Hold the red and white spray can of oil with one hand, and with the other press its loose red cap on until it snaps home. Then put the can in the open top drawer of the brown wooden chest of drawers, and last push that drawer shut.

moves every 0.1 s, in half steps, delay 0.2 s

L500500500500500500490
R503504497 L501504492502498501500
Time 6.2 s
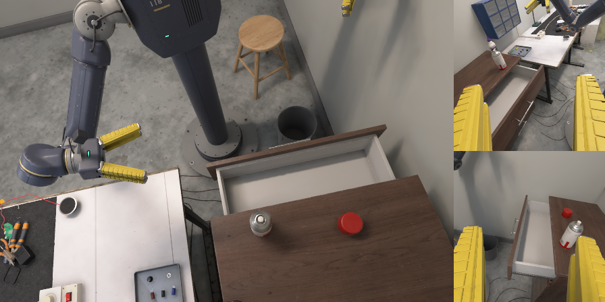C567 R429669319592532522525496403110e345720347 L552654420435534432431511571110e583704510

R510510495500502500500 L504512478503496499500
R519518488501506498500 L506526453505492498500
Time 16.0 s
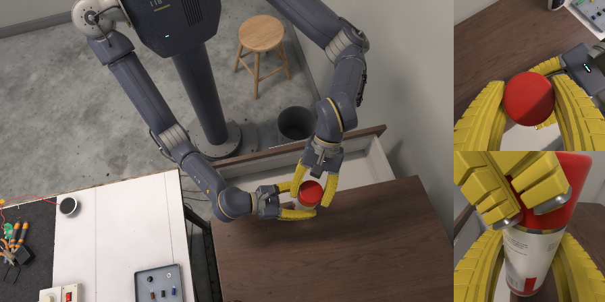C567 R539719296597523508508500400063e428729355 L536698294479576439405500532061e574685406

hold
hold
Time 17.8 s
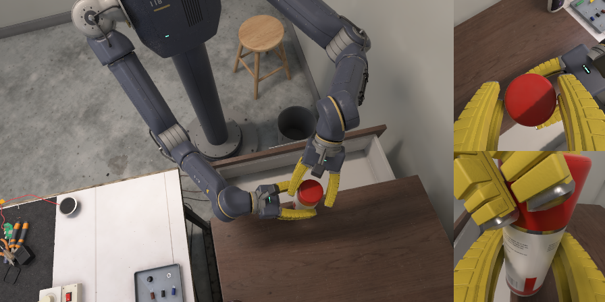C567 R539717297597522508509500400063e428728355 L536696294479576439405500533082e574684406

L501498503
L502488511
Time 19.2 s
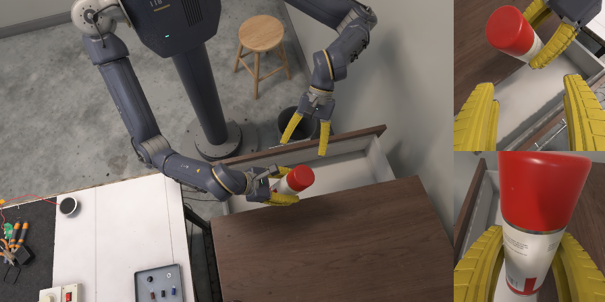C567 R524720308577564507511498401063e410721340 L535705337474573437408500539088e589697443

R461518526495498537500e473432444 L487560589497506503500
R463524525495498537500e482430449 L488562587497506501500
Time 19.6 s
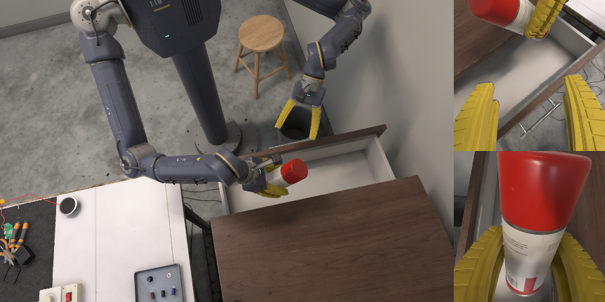C567 R516724315557582505513497401063e404708329 L533718356470571436409500542088e591703465

R470540519495498538500e512432466 L492578571
R474552514495498538500e522440474 L493588555497504501500
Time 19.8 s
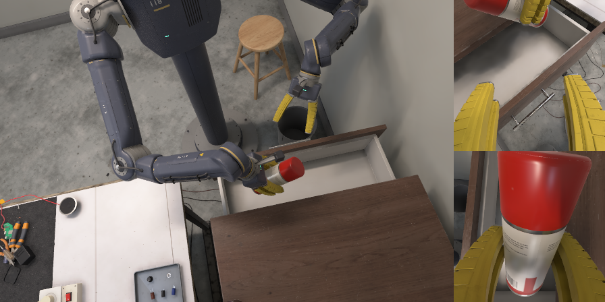C567 R514727316548588505514498401063e404705327 L532723362469570436410500543088e590704470

R479562512495498537500e534446482 L495596538497506501500
R486574510495498537500e545456493 L498602525497506501500
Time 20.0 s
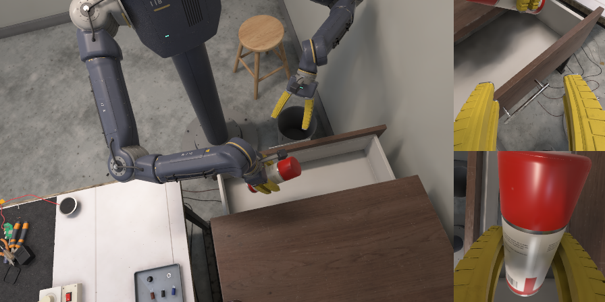C567 R510734319533595503515498401063e406695322 L531734370468569435411500545088e588706485

R490582505495498537500 L500602511497504501500
R495588502496498535500e566484513 L502592501497502501500
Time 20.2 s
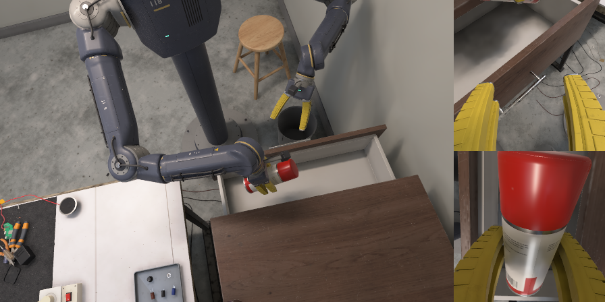C567 R508742320520598501516498401063e411690321 L530745373466568436412500547088e586709490

R496592501494498534500e570490518 L501576496497502501500
R496592501495498532500e575500529 L499548496
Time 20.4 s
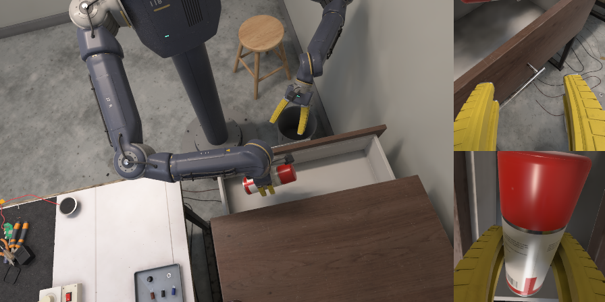C567 R508751320506600501517499402063e418689322 L531755373465567435412500548088e583713492

R497592501495500532500 L501526496
R500582500495500526500
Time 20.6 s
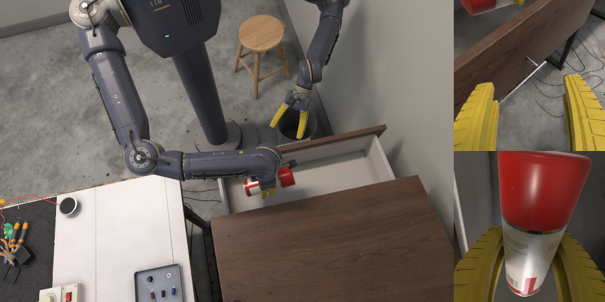C567 R507759320497600499518500402063e422689324 L531760373464567435413500549088e582714492

R500570500495498520500
R497554501496498511500
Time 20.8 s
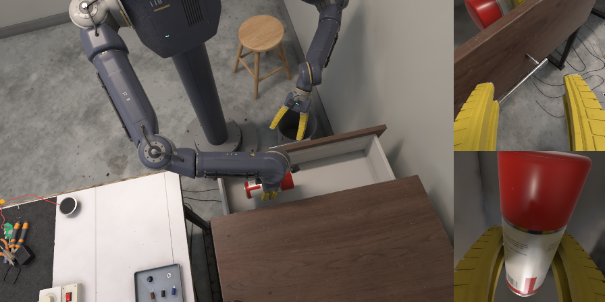C567 R507771320484599498518501402063e434691330 L531762373464567435413500549088e581716492

R499540502498500506500e524508517
R500524500499500502500e514500509 L500500500
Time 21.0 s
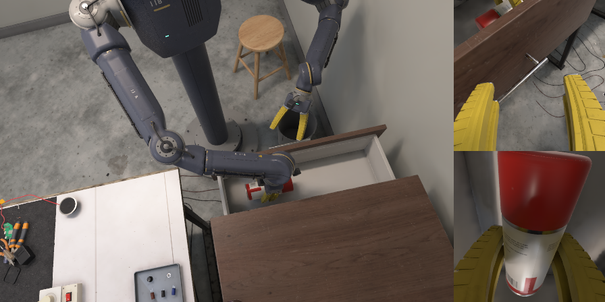C567 R507776320479598497519501402063e436692332 L531762373464567435413500549088e581716492

R503512499
R500508500
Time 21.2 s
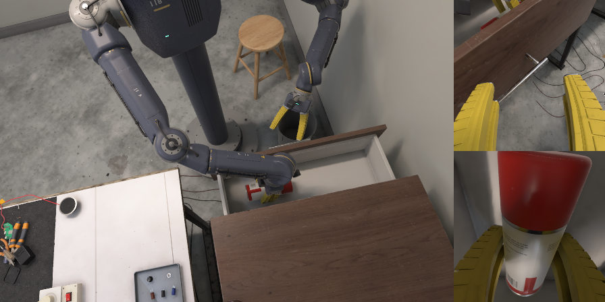C567 R507780320477597496518500402063e440693334 L531762373464567435413500548088e581716492

hold
hold
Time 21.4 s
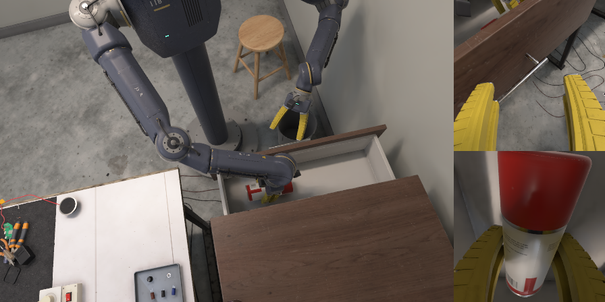C567 R507780320477597496518500402063e440693334 L531762373464567435413500548088e581716492

R500510500498500499522 L500500500500500500460
L500500500500500500460
L500500500500500500460
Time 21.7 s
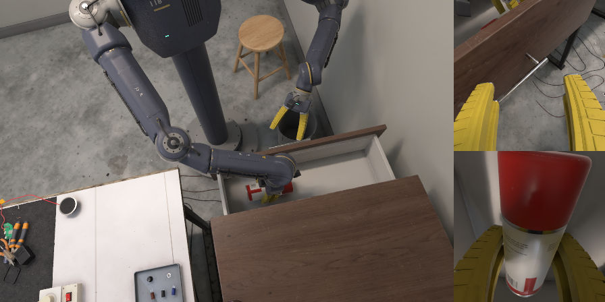C567 R507780320477597496518500402063e440693334 L531762373464567435413500548088e581716492

R500506500501500498500
L500500500500500500460
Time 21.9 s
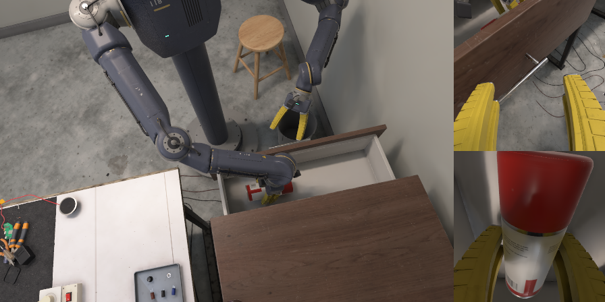C567 R507781320477597495518500402080e440694335 L531762373464567435413500548079e581716492

L500500500500500500460
L500500500500500500460
